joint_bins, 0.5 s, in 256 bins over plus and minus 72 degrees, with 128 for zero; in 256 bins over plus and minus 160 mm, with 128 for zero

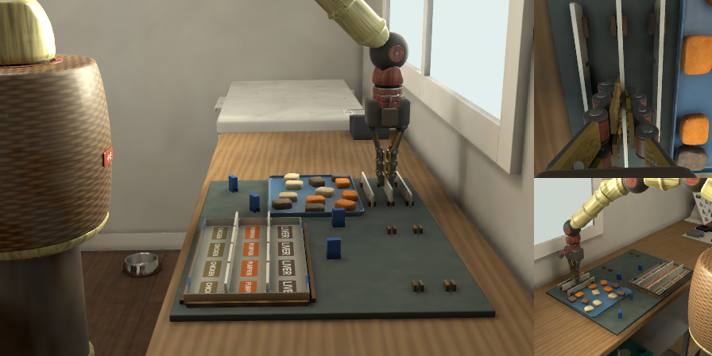R joints -15 66 21 46 0 46 103, 770 201 53, 0 0 -100, -100 -4 0, 3. Torso joints 423. Camera 583 -1283 487, -5 96 -28, 100 5 -2

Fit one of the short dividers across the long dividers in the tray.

137 104 141 152 127 116 146 0 128
